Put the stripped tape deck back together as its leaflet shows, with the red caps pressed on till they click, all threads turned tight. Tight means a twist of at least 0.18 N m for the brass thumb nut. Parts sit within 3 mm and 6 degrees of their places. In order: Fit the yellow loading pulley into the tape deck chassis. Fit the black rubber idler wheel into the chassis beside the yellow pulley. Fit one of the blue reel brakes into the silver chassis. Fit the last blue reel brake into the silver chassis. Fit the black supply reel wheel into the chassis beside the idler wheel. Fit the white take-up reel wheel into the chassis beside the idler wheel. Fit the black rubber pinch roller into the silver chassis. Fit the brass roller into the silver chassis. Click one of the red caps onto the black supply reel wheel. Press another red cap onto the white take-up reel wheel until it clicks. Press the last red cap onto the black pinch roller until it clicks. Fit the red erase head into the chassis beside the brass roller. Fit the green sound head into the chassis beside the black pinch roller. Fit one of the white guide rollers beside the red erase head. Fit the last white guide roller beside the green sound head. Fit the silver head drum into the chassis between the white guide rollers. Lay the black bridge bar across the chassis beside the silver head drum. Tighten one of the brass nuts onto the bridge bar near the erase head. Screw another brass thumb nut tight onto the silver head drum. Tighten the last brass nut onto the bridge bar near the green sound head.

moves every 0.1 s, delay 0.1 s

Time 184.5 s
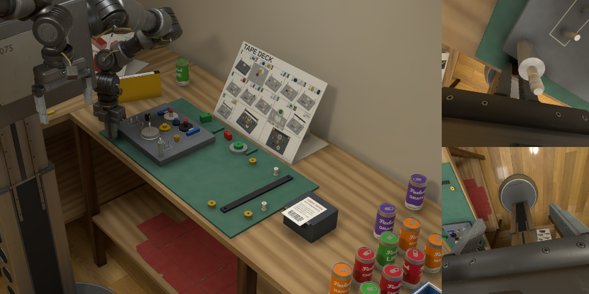C535 R409707580500600500428500430110e374623529 L402835744500600500586500448013e453730750

hold
L500493500
L500480500500499500500
L502463501500497500500
L505447503500494500500
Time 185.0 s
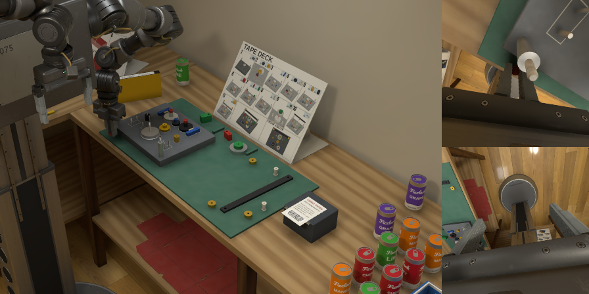C535 R409707580500600500428500430110e374623529 L402830744500600500586500449013e454728751

L512439507500486500500
L522439513500475499500
L533453519499463499500
L542472524499453499500
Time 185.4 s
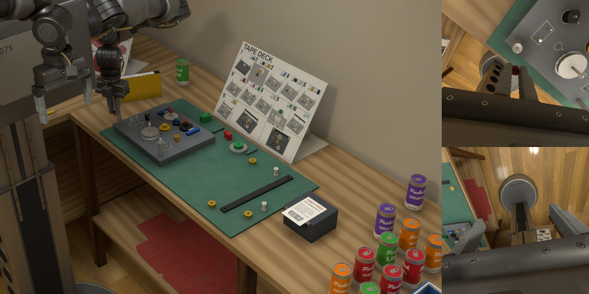C535 R409707580500600500428500430110e374623529 L407808747500600501595501470013e460714754

L546495526499448500500
L547512528500447500500
L542525525500452500500
L533530521501461500500
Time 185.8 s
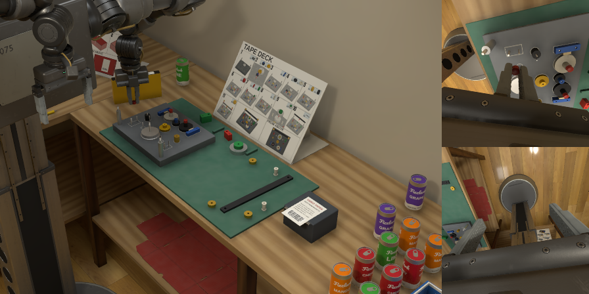C535 R409707580500600500428500430110e374623529 L424807757500600499594500534013e472702750

L523530514501473500500
L513524508501485500500
L505516503500493500500
L501507500
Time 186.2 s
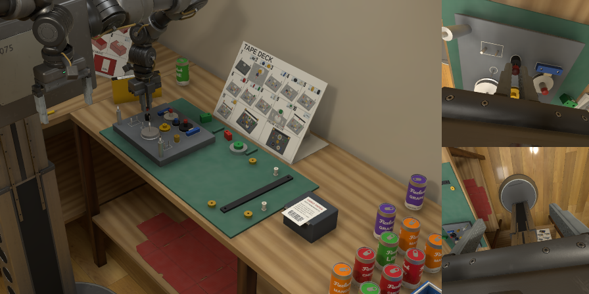C535 R409707580500600500428500430110e374623529 L432818762500600500578500562013e473703749

hold
hold
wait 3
L500501500
L500503499
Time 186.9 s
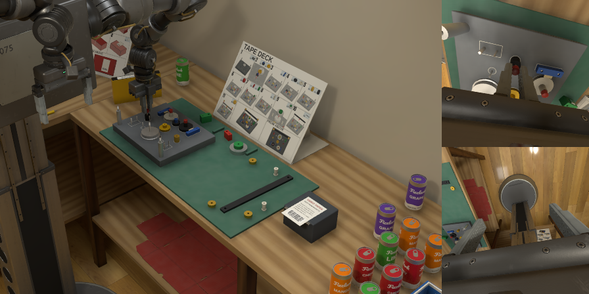C535 R409707580500600500428500430110e374623529 L432819762500600500577500563013e473704749

L500505499
L500506500
L500506500
L500506500
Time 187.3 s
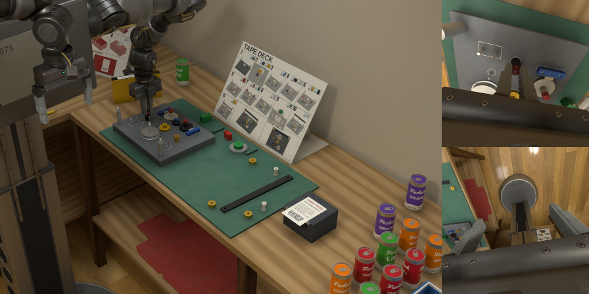C535 R409707580500600500428500430110e374623529 L432821762500600500577500563013e472705749

L500506500
L500507500
hold
L500504500
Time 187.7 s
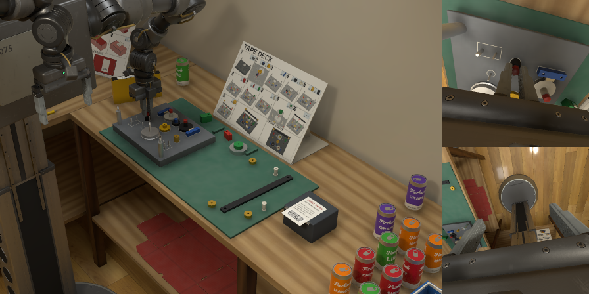C535 R409707579500600500428500430110e374623529 L432822762500600500578500563013e472706749

L500501500
L500500500
hold
hold
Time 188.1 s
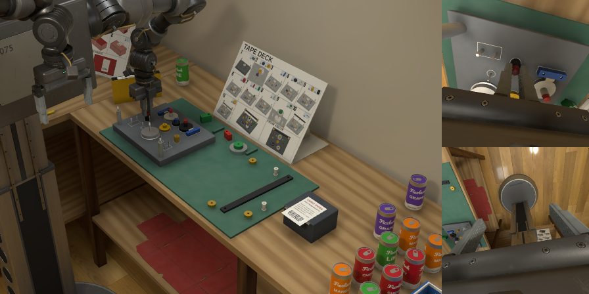C535 R409707580500600500428500430110e374623529 L432822762500600499577500563013e472706749

hold
L500499500501500500531
hold
L500500500500500500500
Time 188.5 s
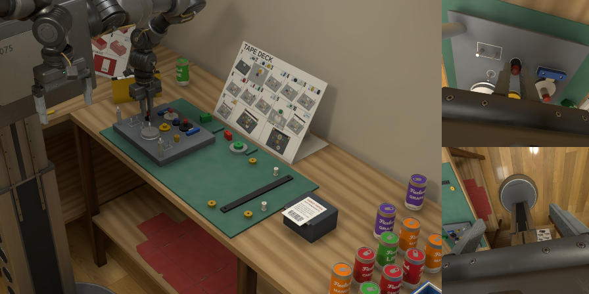C535 R409707580500600500428500430110e374623529 L432821762500600500577500563024e472706749

hold
hold
hold
L500496499500501500500
L503488499500503500500
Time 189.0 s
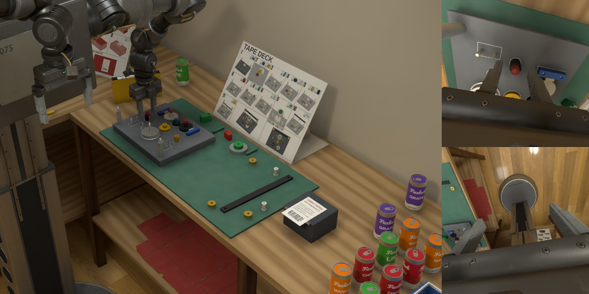C535 R409707580500600500428500430110e374623529 L433821762500600500577500563044e472706749

L514481497500510500500
L534480492500522500500
L553485485500535500500
L564492482500543500500
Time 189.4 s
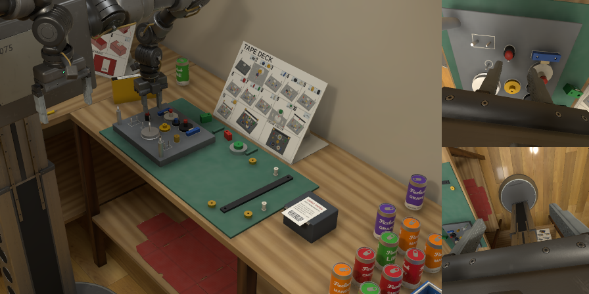C535 R409707580500600500428500430110e374623529 L440815760500600500588500547044e477700748

L568497481500546501500
L569501482500547501500
L569503482500547500500
L568506482500547500500
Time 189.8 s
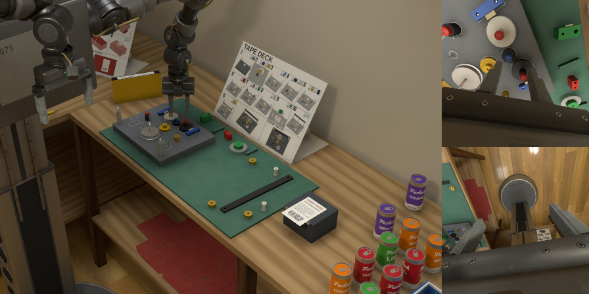C535 R410707580500600500428500430110e374623529 L466814753500600500599500489044e485687741

L567508482500546500500
L568511482500546500500
L563513483500543500500
L554516486500536500500
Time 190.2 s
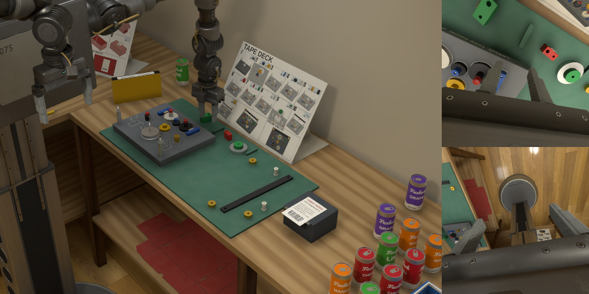C535 R409707580500600500428500430110e374623529 L491818746500600500575500434044e488685739

L540518489500527500500
L525518494500517500500
L511514497500509500500
L503508499
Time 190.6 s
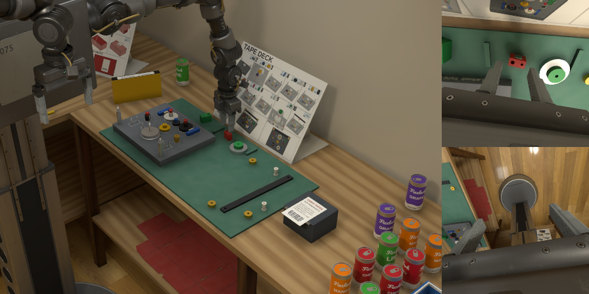C535 R409707580500600500428500430110e374623529 L505824742499600500551500414044e487693739

hold
hold
hold
L500508500
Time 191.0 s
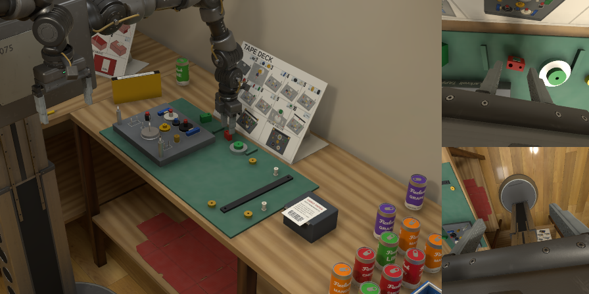C535 R409707580500600500428500430110e374623529 L506826742500600500549500413044e487696739

L500515499
L499519499
L500515499
L500509500
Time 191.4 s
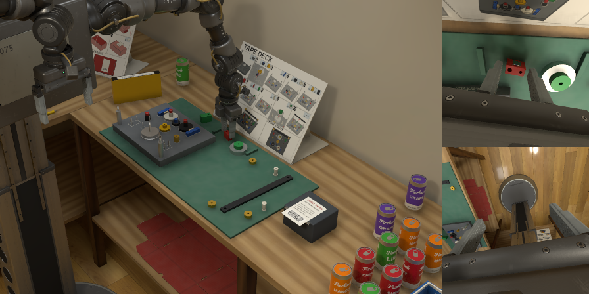C535 R409707580500600500428500430110e374623529 L506831742500600500549500413044e486700739

hold
hold
hold
L499500500500500500460
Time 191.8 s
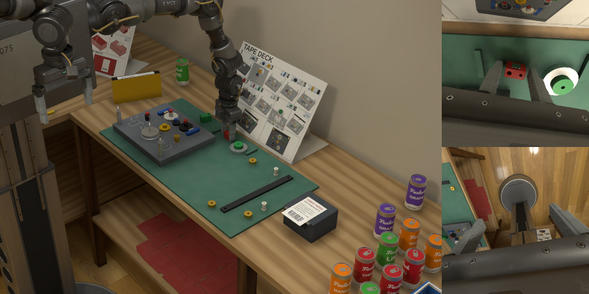C535 R409707580500600500428500430110e374623529 L506832742500600500549500413044e485703739

L500500500500500500460
L500500500500500500460
L500499500500500500466
hold
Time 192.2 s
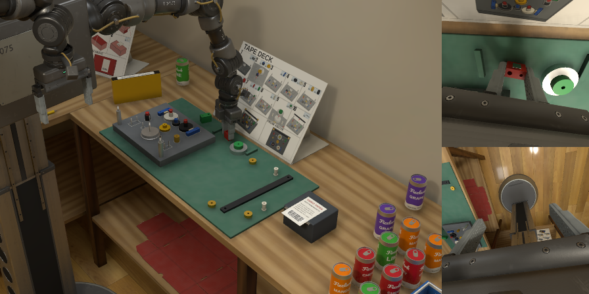C535 R409707580500600500428500430110e374623529 L506832742500600500549500413032e485703739

hold
L498494499500499500500
L496483498500496500500
L485472493501485499500
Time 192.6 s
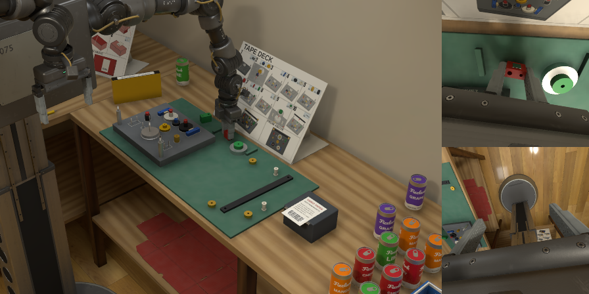C535 R409707580500600500428500430110e374623529 L505831742500600500549500413032e485702739

L467466484500468500500
L450468477500454500500
L443473473500447500500
L442480472500446500500
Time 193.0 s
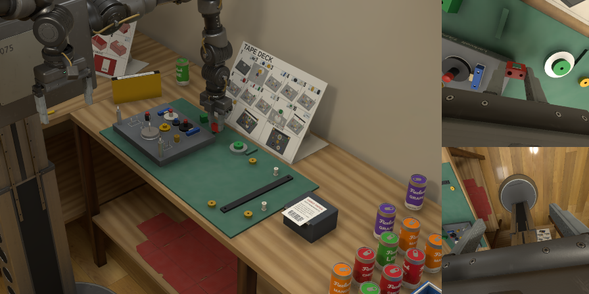C535 R409707580500600500428500430110e374623529 L492819736500600500581500442032e488688739

L442484472499445500500
L441489473499445500500
L442492474499445500500
L446497475499449501500
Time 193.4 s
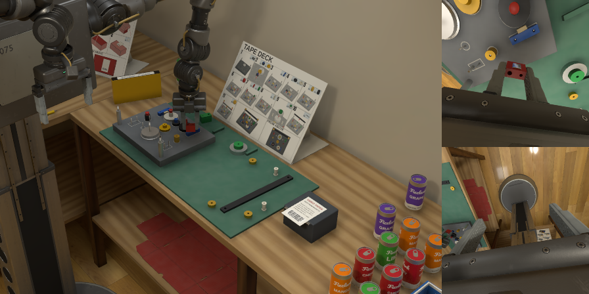C535 R409707580500600500428500430110e374623529 L473814727501600500600499501032e488684739

L453502478500455501500
L465509483500467501500
L479514489500480500500
L491512495500491500500
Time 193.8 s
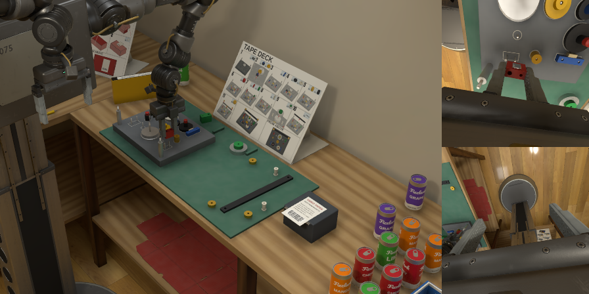C535 R409707580500600500428500430110e374623529 L454815718500600500580500560032e486692741

L497507499
L500502500
hold
hold
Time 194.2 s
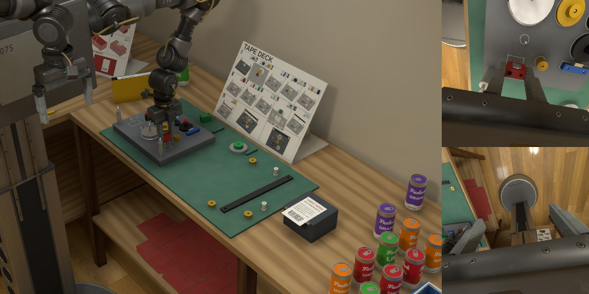C535 R409707580500600500428500430110e374623529 L453818717500600500577500563032e484696742

hold
L500501500
L500502500
L500504499
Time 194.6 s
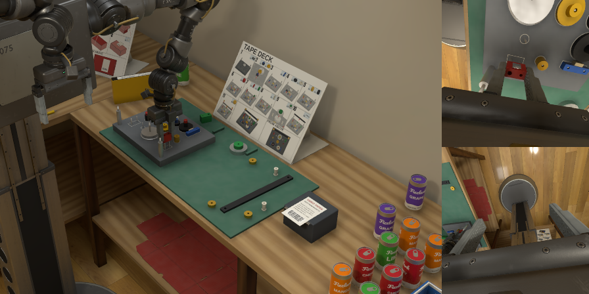C535 R409707580500600500428500430110e374623529 L453818717500600500578500563032e484696741

L500505499
L500506499
L499506500
L499506500
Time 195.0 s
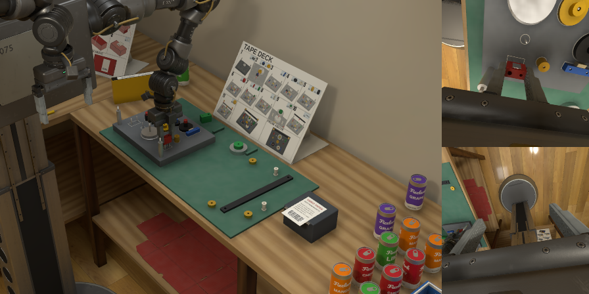C535 R409707580500600500428500430110e374623529 L453820717500600500578500563032e484698742

L500506500
L500506500
L500506500
L499507500
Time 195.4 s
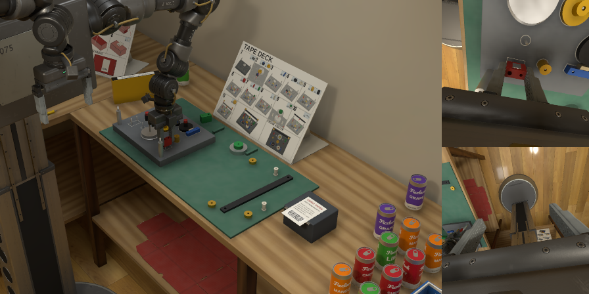C535 R409707580500600500428500430110e374623529 L453822717500600500578500563032e483700742

L500507500
L500506500
L500504500
hold
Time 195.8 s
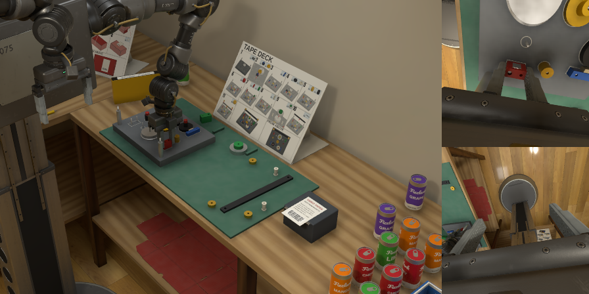C535 R409707580500600500428500430110e374623529 L453825717500600500578500563032e482702742

hold
L500500500500500500510
hold
hold
hold
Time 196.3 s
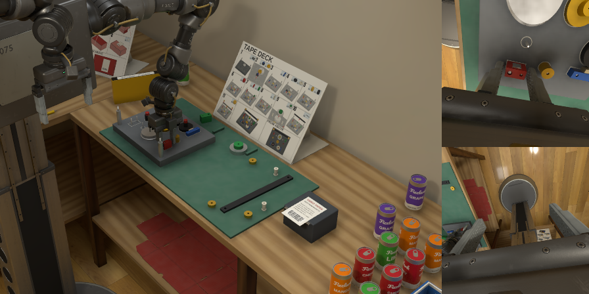C535 R409707580500600500428500430110e374623529 L453825717500600500578500563042e482703742

L500499500
L500489500
L501478502500498500500
L510473517500489500500
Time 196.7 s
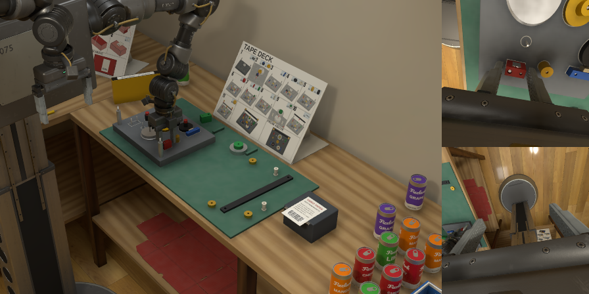C535 R409707580500600500428500430110e374623529 L453824717500600500578500563042e483702742

L520476534500477500500
L530484552500466499500
L535491559500460500500
L537498564500457500500
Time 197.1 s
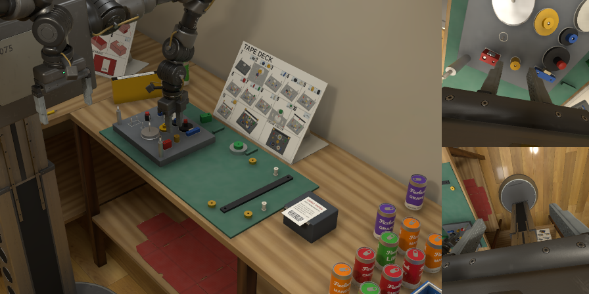C535 R409707579500600500428500430110e374623529 L459815728500600500559500581042e486689740

L539502565500456500500
L537507564500457499500
L536511562500458499500
L531515555500463500500
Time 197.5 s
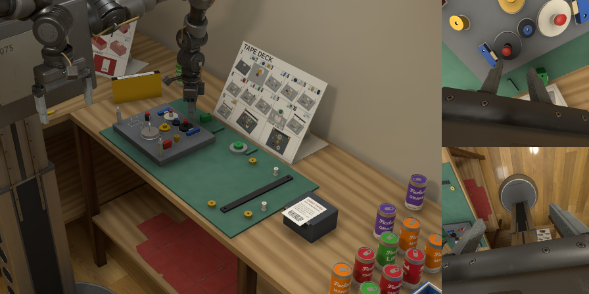C535 R409707580500600500428500430110e374623529 L476816755500600500500500600042e487686740

L526518546500469500500
L518519530501479500500
L510518516501488499500
L504512504
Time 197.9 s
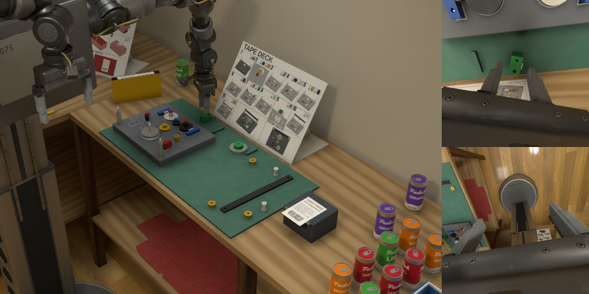C535 R409707580500600500428500430110e374623529 L485823771499600500464500593042e483695743

hold
hold
hold
hold
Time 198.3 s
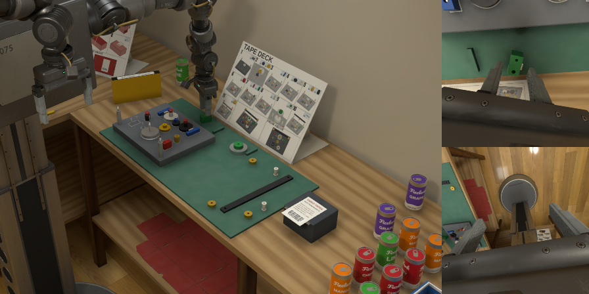C535 R409707580500600500428500430110e374623529 L485825771500600500462500592042e482698744

L500508501500500500495
L500516501
L499520500
L499516500
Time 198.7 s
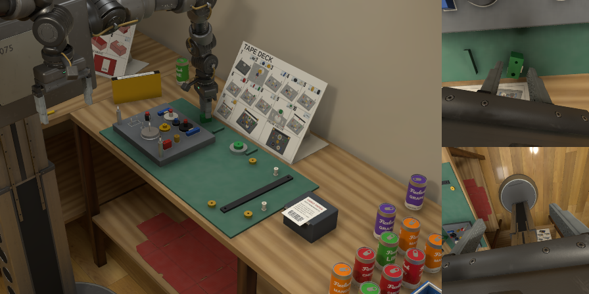C535 R409707580500600500428500430110e374623529 L485828771500600500462500592042e481701744

L499509500
hold
hold
hold
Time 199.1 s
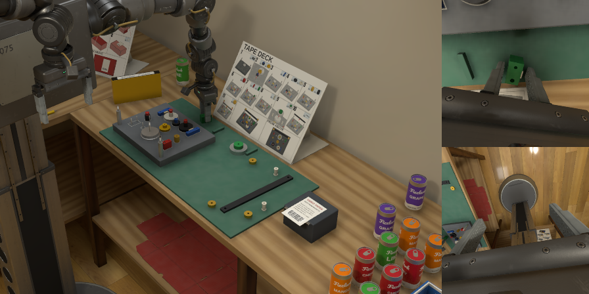C535 R409707580500600500428500430110e374623529 L485832771500600500462500592037e479705744

hold
hold
L500500500500500500463
hold
hold
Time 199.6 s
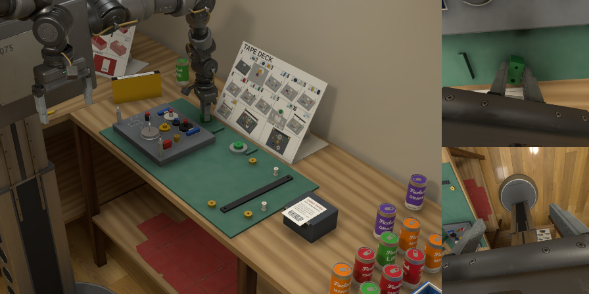C535 R409707580500600500428500430110e374623529 L485832771500600500462500592024e479705744

hold
L498491499500502500500
L494476498500507500500
L483464496500521500500
L468460493500539501500
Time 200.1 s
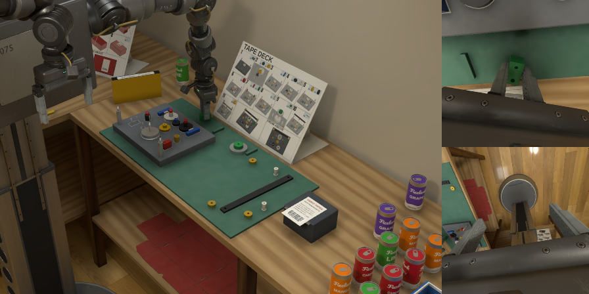C535 R409707580500600500428500430110e374623529 L484829771500600500465500594024e480701744

L456465489500554501500
L453472488500560500500
L452481488499561500500
L452486489499562501500
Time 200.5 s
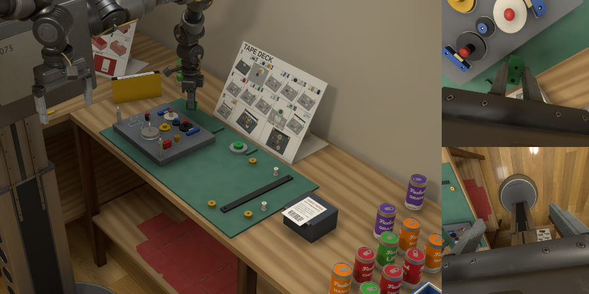C535 R409707580500600500428500430110e374623529 L473817768500600501515499599024e484690742

L452490489500562501500
L452492488500562500500
L452495488500561500500
L451497488500561500500
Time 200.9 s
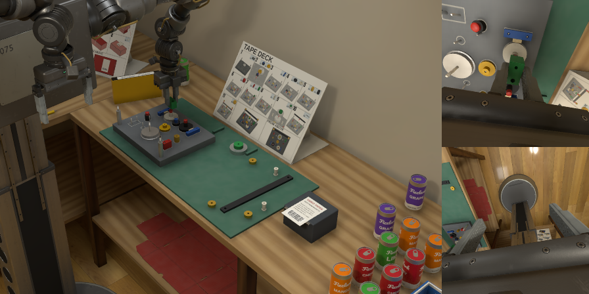C535 R409707580500600500428500430110e374623529 L455811764500600501582500558024e483691744

L452499488499562500500
L452502489499561500500e483525510
L456505489500558500500
L460509489500552500500
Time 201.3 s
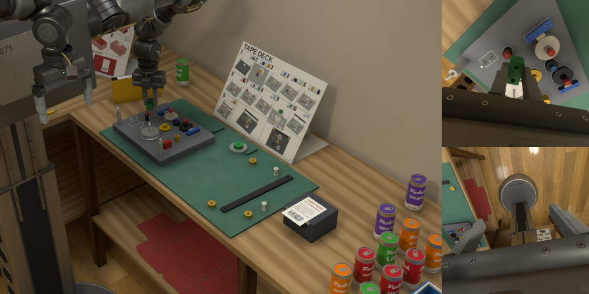C535 R409707580500600500428500430110e374623529 L434810759500600500596500472024e477698748

L469512492500541500500
L480515495500527500500
L490514498500514500500
hold
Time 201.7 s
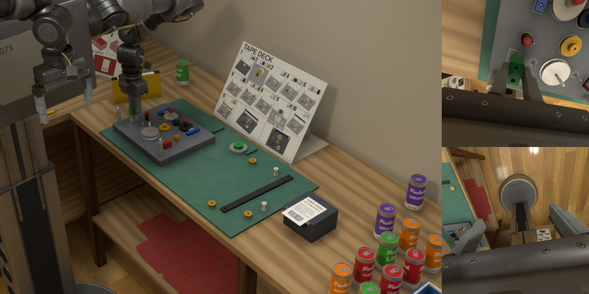C535 R409707580500600500428500430110e374623529 L422815756500600500567500426024e470707750

hold
hold
hold
hold
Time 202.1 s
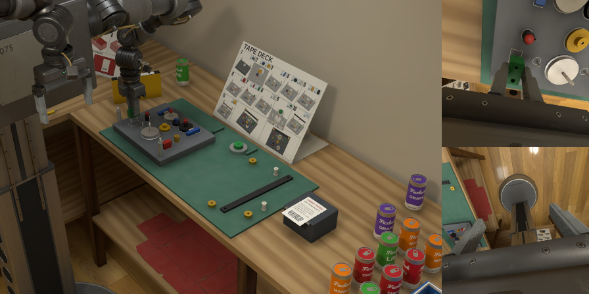C535 R409707580500600500428500430110e374623529 L421817756500600500563500423024e469709750

L500501500
L500502500
L500504500
L500505500
L500506499
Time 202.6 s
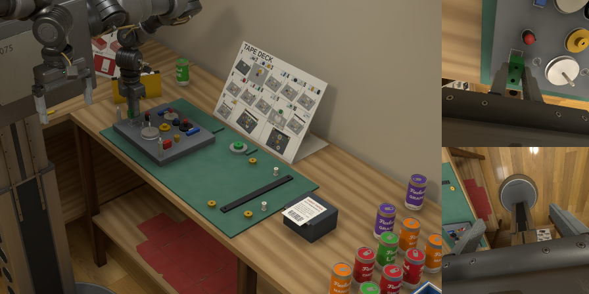C535 R409707580500600500428500430110e374623529 L421817756500600500563500423024e469709750

L500506499
L500506500
L500506500
L499506500
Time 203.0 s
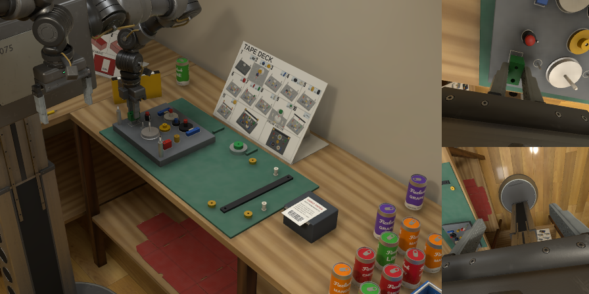C535 R409707580500600500428500430110e374623529 L421820756500600500563500423024e468711750

L499506500
L500507500
L500507500
L500506500
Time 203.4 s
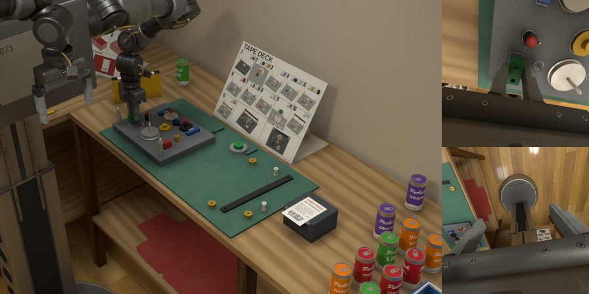C535 R409707580500600500428500430110e374623529 L421822756500600500563500423024e468712750

L500505500
L500504500
L500502499
hold
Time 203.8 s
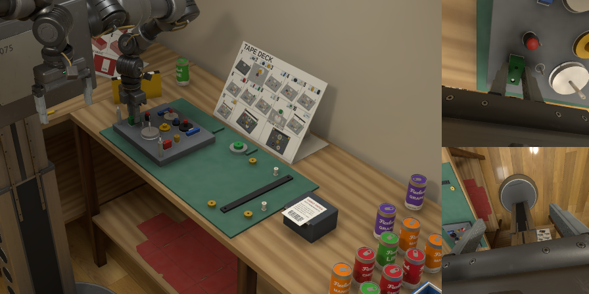C535 R409707580500600500428500430110e374623529 L421825756500600500563500423024e467713750

hold
hold
L500500500500500500513
hold
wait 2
